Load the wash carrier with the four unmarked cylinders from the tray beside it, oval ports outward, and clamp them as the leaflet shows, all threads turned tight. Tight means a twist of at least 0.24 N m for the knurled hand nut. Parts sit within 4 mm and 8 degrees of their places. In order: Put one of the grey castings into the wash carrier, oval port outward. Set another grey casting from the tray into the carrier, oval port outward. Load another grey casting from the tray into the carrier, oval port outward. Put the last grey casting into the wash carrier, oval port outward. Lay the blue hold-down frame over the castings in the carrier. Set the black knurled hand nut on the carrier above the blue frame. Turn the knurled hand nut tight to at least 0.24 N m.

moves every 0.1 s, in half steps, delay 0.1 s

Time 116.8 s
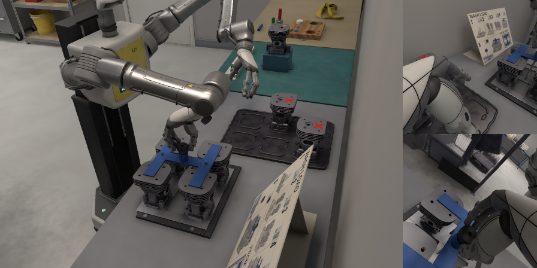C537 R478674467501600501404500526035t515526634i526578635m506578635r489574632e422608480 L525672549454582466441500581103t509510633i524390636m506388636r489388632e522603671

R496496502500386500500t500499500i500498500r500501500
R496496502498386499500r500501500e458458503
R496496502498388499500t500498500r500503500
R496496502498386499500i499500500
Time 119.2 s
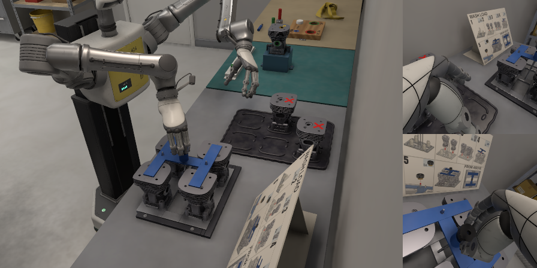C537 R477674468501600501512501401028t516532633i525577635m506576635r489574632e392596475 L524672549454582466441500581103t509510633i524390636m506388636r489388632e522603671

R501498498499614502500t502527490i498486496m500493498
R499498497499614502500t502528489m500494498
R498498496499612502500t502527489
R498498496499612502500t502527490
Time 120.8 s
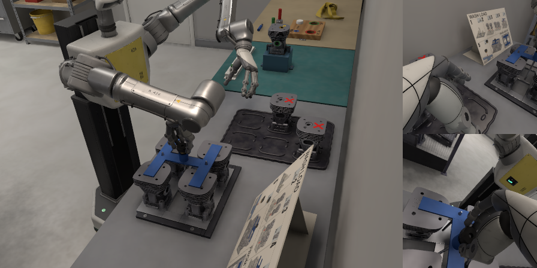C537 R477674466501600500419501559034t515527634i525577635m506577634r489575632e420613476 L524672549454582466441500581103t509510633i524390636m506388636r489388632e522603671

R496494507499386502500t500502500m500499500e511460528
R497496505499386502500i500498500e494458522
R496498502499388502500i500497500
R496498502500386500500
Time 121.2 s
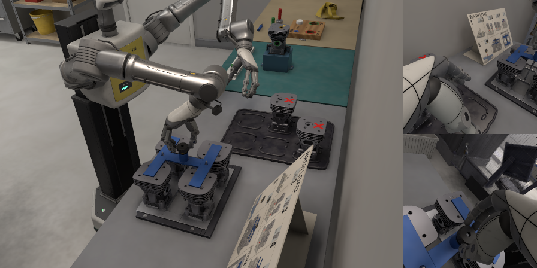C537 R478674468500600501402500479035t515527634i525578635m506577634r489578632e421604481 L524672549454582466441500581103t509510633i524390636m506388636r489388632e522603671

R496496502500386500500t501503499
R496496502498388499500e434470489
R496496502498388499500
R495496501500386500500t500503499
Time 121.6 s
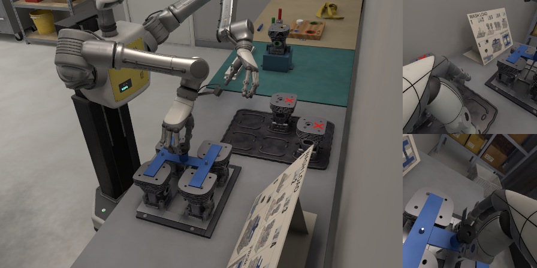C537 R478674468500600500450500413032t515528633i525576635m506577634r489578632e409596480 L524672549454582466441500581103t509510633i524390636m506388636r489388632e522603671

R495498501500386500500e400506468
R495498501501386498500t500502500i500498500
R496496502501388498500t499497501i500501501m500500501r500497500
R496498500501390498500t499496501r500494500
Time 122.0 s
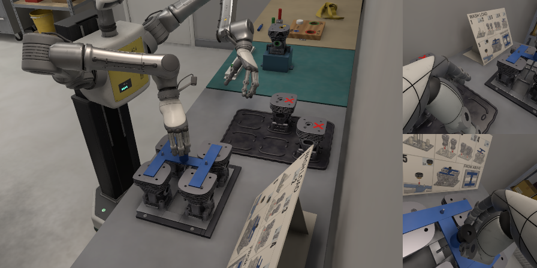C537 R477674468499600500532500405031t515529633i525578635m506577635r489578632e388597474 L524672549454582466441500581103t509510633i524390636m506388636r489388632e522603671

R496498500501396498500t500507499i499495499m500498500r500496500e417550471
R497496501500462496500t502520495i499488497m500494498
R499496502500548496500t503529490i498482495m500492497
R501496505501596498500t502525491e584456527
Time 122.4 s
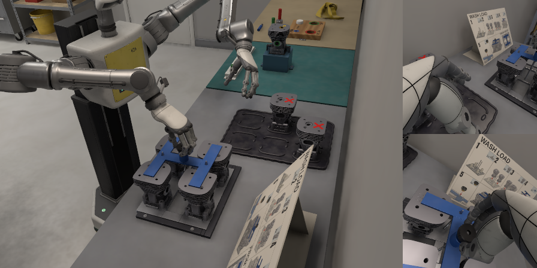C537 R477674467499600499581501442031t515530633i525577635m506577635r489573632e373604469 L524672549454582466441500581103t509510633i524390636m506388636r489388632e522603671

R504496505500610500500t502526491i498481495m500491498r500498500
R503496502497614501500t502525491
R502496501497614501500t502526491r500498500e621478540
R502496501499614502500t502527490
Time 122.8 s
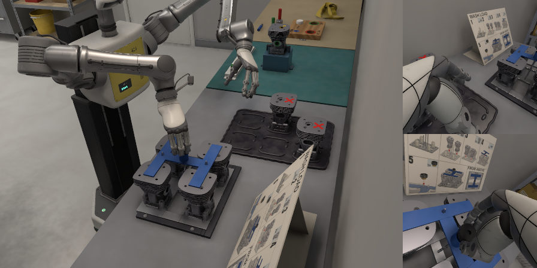C537 R477674468500600501527501404027t516532633i526576635m506575635r489572632e391596475 L524672549454582466441500581103t509510633i524390636m506388636r489388632e522603671

R501496498499612502500t502528490
R499496497499614502500t502528490e596520527
R499496497499612502500t503528489
R498498496499614502500t503528489
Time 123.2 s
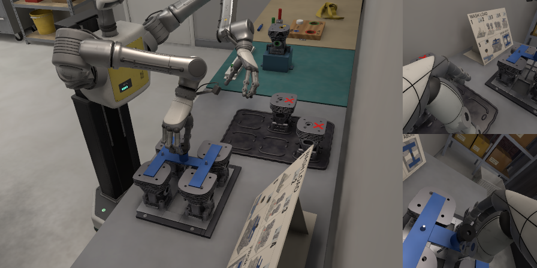C537 R478674468501600501438501422027t515531634i526575635m506574635r489571632e412597481 L525672549454582466441500581103t509510633i524390636m506388636r489388632e522603671

R497498498499614502500t503528489
R495496497500612500500t503528489
R493496496500612500500t503528489e524548487
R492498498502612501500t503528489e509544482
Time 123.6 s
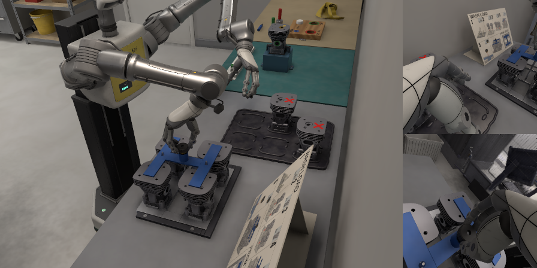C537 R478674468500600500400500494027t515531633i526575635m506574635r489571632e422606481 L525672549454582466441500581103t509510633i524390636m506388636r489388632e522603671

R492498498502612501500t502526491i497485496m500494498
R492496498501612498500t501512497i499494499m500497499
R491496499501610498500t500501500i500501500m500501500
R490496501503548499500t500499500r500501500
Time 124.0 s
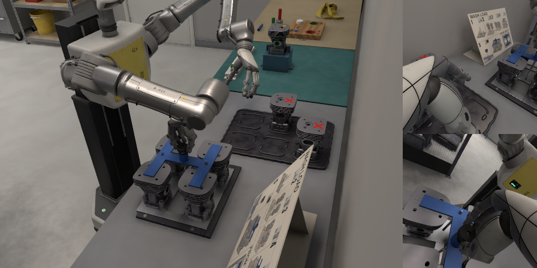C537 R478674467500600499428500570028t515530634i525575635m506574635r489571632e419613475 L525672549454582466441500581103t509510633i524390636m506388636r489388632e522603672

R493498500503458499500i500501500m500502500
R500500504500404500500t500501499i500502500r500502500e557492534
R505498508500390500500t500501499i500503500m500502500r500503500
R502496508500386500500t500500499i500503500m500503500r500504500
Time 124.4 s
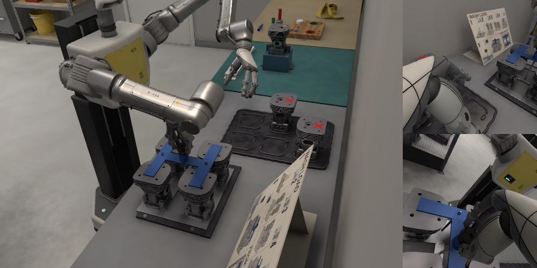C537 R477674466500600500421500562033t515526634i526576635m506575635r489572632e420613476 L524672549454582466441500581103t509510633i524390636m506388636r489388632e522603671

R497496505499386502500m500502500e515460530
R496496502499386502500i500499500
R498496503500386500500
R498496503500386500500
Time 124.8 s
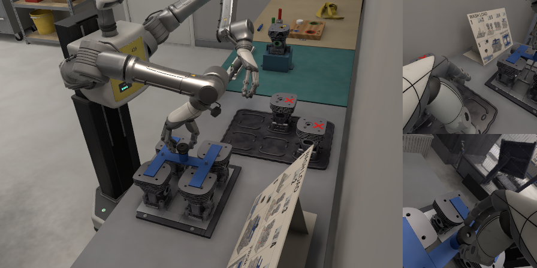C537 R478674467500600500401500483036t515526633i526578635m506578635r489576632e421604481 L524672549454582466441500581103t509510633i524390636m506388636r489388632e522603671

R496496502498388499500e451462501
R496496502498386499500t500498501r500503500
R496496502500386500500
R496496502500388500500i499501500
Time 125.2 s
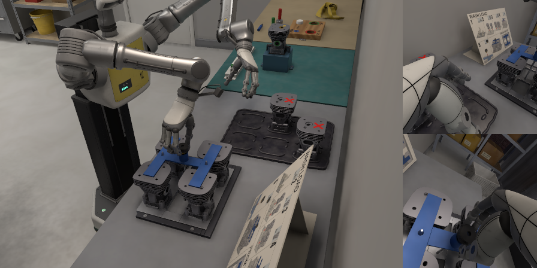C537 R478674468500600500447500415035t515526633i526577635m506578635r489576632e410596481 L524672549454582466441500581103t509510633i524390636m506388636r489388632e522603671

R496498502501388498500e403502467
R495498501501388498500
R495498501501386498500r500498499
R496498500501388498500t501503500i500496500m500496500r500495499
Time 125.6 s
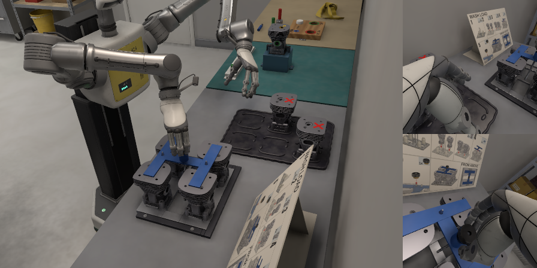C537 R477674468499600500527500404038t514524634i525578635m506578635r489579632e389597474 L524672549454582466441500581103t509510633i524390636m506388636r489388632e522603671

R496498500502390497500t501504500i501500500m500495500r500494500e410550471
R496496500502420497500i500501500m501500500
R497496501500464496500t500503501i500501500m501501500r500495500
Rt500503501
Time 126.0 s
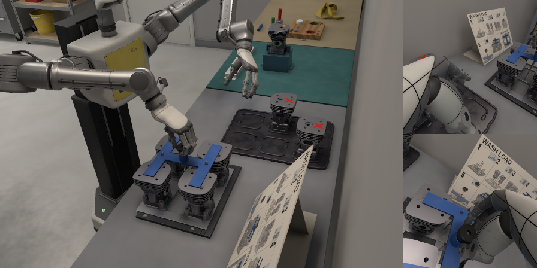C537 R477674467499600499585501447034t515528634i525579635m506576636r489573632e371605468 L524672549454582466441500581103t509510633i524390636m506388636r489388632e522603671

Rt501504500
Rt500504499i500497500m500498500r500501500
Rt501513496i499492498m499495498
R498498503502528501500t501513496i499491498m499494498
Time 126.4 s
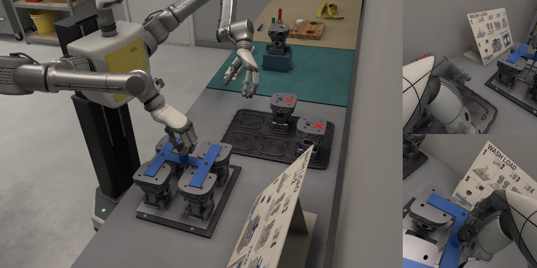C537 R477674468500600499587500451032t515530634i525578636m507578636r489570631e370606468 L524672549454582466441500581103t509510633i524390636m506388636r489388632e522603671

R500498504502570501500t501516495i499491498m500494498
R502498504500598500500t501519494i499488497m500493498
R502496504497610501500t502522493i499486497m500492498e608452534
R502496501496614502500t502525491i498485496m500491497
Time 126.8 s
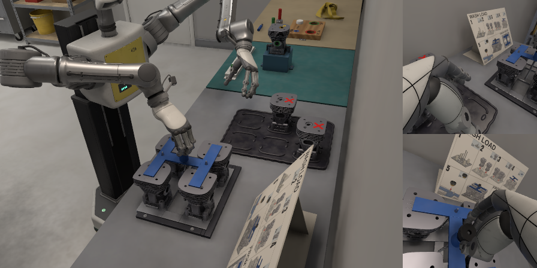C537 R477674468500600502558501419028t516532634i525577635m507576635r489571631e379601470 L524672549454582466441500581103t509510633i524390636m506388636r489388632e522603671

R502498501496614502500t502528489i498484496m500491497e622474541
R500498500499612502500t502528489
R500496500499612502500t502528489
R499498497499614502500t502528489e599518529
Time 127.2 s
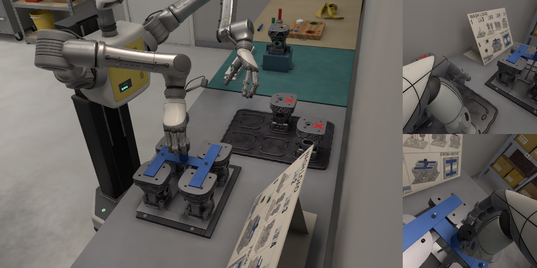C537 R478674468501600501479501402027t516532634i525576635m507575635r489571631e401595478 L525672549454582466441500581103t509510633i524390636m506388636r489388632e522603671

R498498496499614502500t502528489
R497496498499612502500t502528489
R495496497501612503500t502528489
R495498497502614501500t502528489
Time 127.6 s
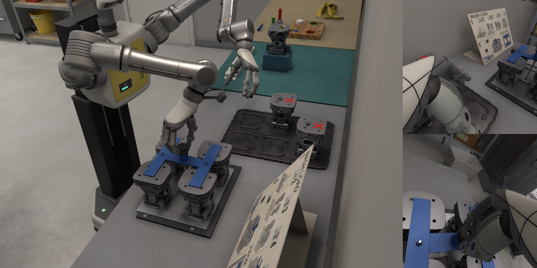C537 R478674468501600500413500450027t516532634i525576635m507575635r489571631e418601482 L525672549454582466441500581103t509510633i524390636m506388636r489388632e522603671

R492498498500614500500t502528489e528548489
R492496498500612500500t502528489
R491496499500612500500t502529489
R491498499501614498500t501515496i499493499m500496499
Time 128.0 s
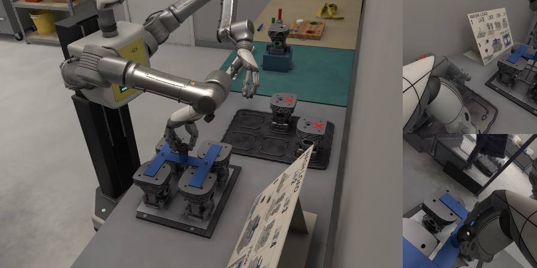C537 R479674467500600500405500531028t515531634i525575635m507575635r489571631e423610479 L525672549454582466441500581103t509510633i524390636m506388636r489388632e522603671

R491496499503614499500t500501500i500501500m500501500
R490496501503562499500t500500499r500501500
R493498500503474499500t500501500i500502500m500501500e523500512
R500498504501412498500t500501499m500501500r500502500
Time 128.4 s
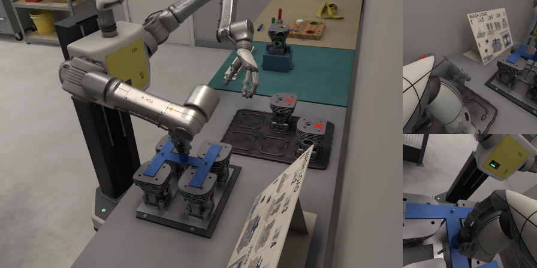C537 R478674467500600500447500585031t515528634i525575635m507575635r489572631e415614473 L524672549454582466441500581103t509510633i524390636m506388636r489388632e522603672

R503498507500390500500i500502500m500502500r500502500
R502498508499386502500t500500499i500502500m500503500r500503500
R499496506499386502500i500501500m500501500
R497494505499386502500i500499500m500499500e501456526
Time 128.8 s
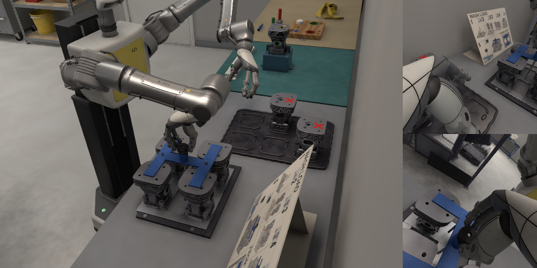C537 R478674467500600500404500528035t515527634i525578635m507578635r489574631e422610478 L525672549454582466441500581103t509510633i524390636m506388636r489388632e522603671

R496496502499388502500t500501500i500498500
R496498502500386500500
R496498502500386500500t500502500e452462499
R496496502500388500500t500501500
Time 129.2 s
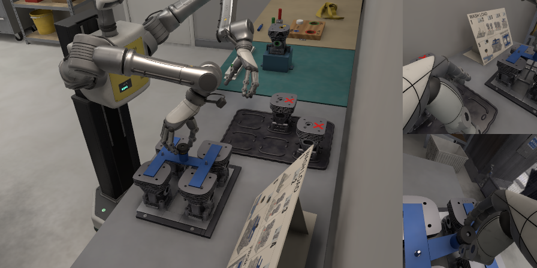C537 R478674468500600501415500448034t515526634i525576635m507577635r489575631e417601481 L524672549454582466441500581103t509510633i524390636m506388636r489388632e522603671

R496496502500388500500
R496496502498386499500
R496496502499386497500e404498470
R495498501501388498500
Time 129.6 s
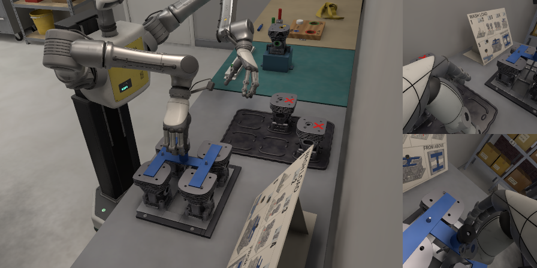C537 R478674468499600500482500402033t515527634i525577635m507577635r489575631e401596478 L524672549454582466441500581103t509510633i524390636m506388636r489388632e522603671

R495498501501388498500
R495498501501388498500t500501500i500501500m500501500r500496500
R495498501501390498500t500503500r500495500e408548470
R497498501501432498500r500495500
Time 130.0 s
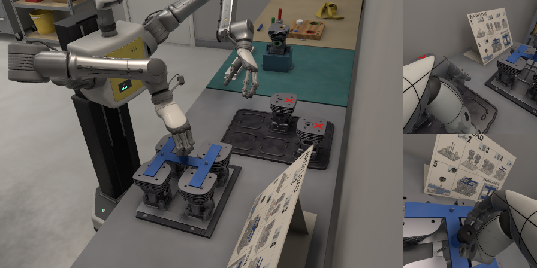C537 R477674468499600500560501420034t515527634i525578635m507577635r489575631e379601470 L524672549454582466441500581103t509510633i524390636m506388636r489388632e522603671

R499496502500516496500m500501500
R502498504501580498500t500502500
R504496505500606500500e600456532
R502496504497612501500t500502500i499500500
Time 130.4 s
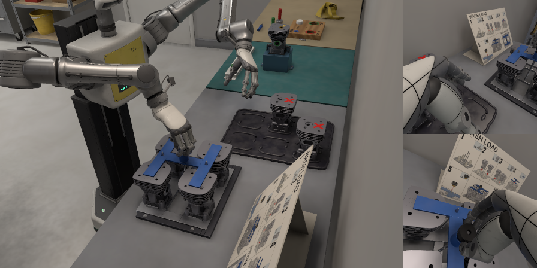C537 R477674468500600501561501421033t515530634i525579635m507579635r489570631e378601470 L524672549454582466441500581103t509510633i524390636m506388636r489388632e522603671

R502496501497614501500t500507499i499495500m500498500r500504500
R500498500497614501500t501518495i499489498m500494499e617488538
R500500500499614502500t503529490i499483496m500491498
R501498498499614502500t503529489
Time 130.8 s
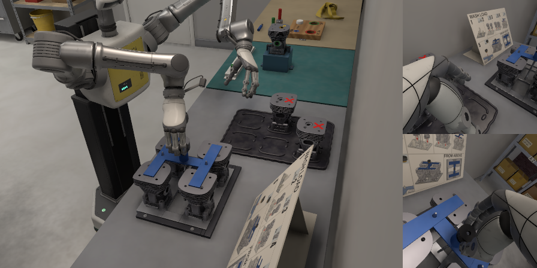C537 R477674468501600501483501401030t515531634i525576635m507577635r489573631e400595477 L524672549454582466441500581103t509510633i524390636m506388636r489388632e522603671

R499500497499614502500t503530489i498483495m500493498r500499500e590528521
R498500496499614502500t503530489r500498500
R496498495501614503500t503529489
R496500495502612501500t503530488
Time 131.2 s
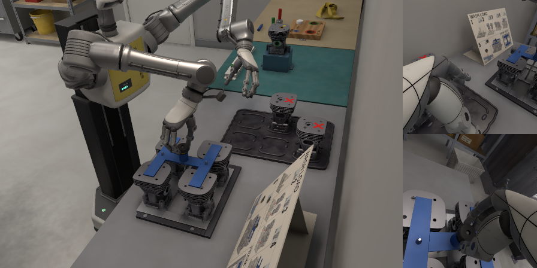C537 R478674468501600500415500447027t516532634i526576635m507575634r489573631e417600482 L525672549454582466441500581103t509510633i524390636m506388636r489388632e522603671

R493500496500612500500t503530488e530548490
R493500496500614500500t503529489
R492498498500614500500t503530489
R490498497500612500500t502519494i499490498m500496499
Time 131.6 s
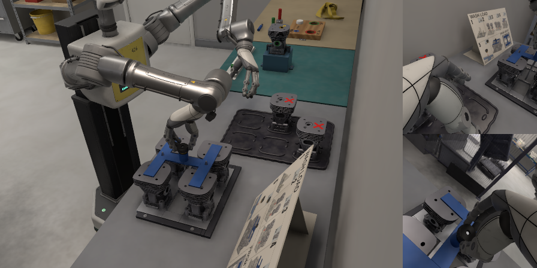C537 R479674468500600500401500517027t515532634i525576635m507575634r489572631e423609479 L525672549454582466441500581103t509510633i524390636m506388636r489388632e522603671

R489500498503612499500t500503499i500498500m500499500
R488498500503580499500t500499500i500501500m500501500r500501500e464514474
R491498499503494499500e511504504
R496500502501420498500t500502500i500502500m500502500r500502500e549496527
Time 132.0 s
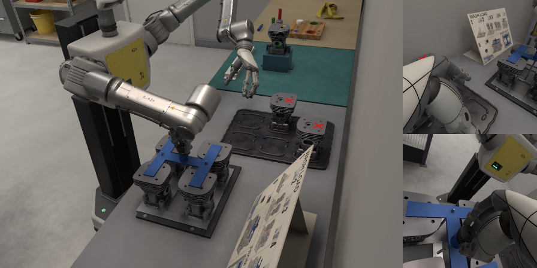C537 R478674467500600500444500583030t515529634i526575635m507574635r489572631e415614473 L525672549454582466441500581103t509510633i524390636m506388636r489388632e522603672

R503500507500392500500t500502499i500502500m500502500r500502500
R502498508499386502500t500501499i500503500m500503500r500503500
R499496506499386502500i500502500m500501500
R497494505499388502500i500499500e503460525
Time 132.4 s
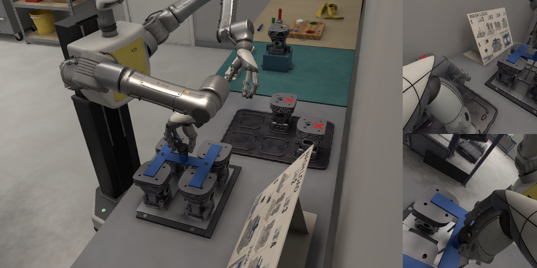C537 R478675467501600500405501532034t515527634i525578635m507577635r489574631e422611478 L525672549454582466441500581103t509510633i524390636m506388636r489388632e522603671

R497496505499388502500m500498500
R496496502499386502500i500498500
R496496502500386500500e455460501
R496496502500386500500
